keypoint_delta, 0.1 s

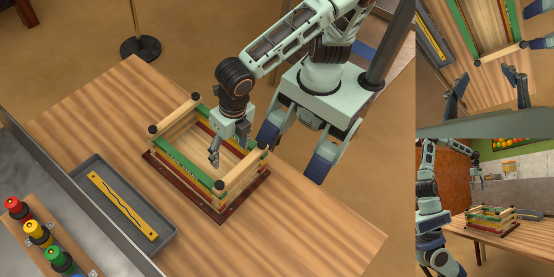R 51 851 561, 0 100 -1, 78 1 63, 90. Base. Camera 1154, -1 81 58, 100 1 0

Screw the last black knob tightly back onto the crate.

R504487503505500498496498508 B500500500
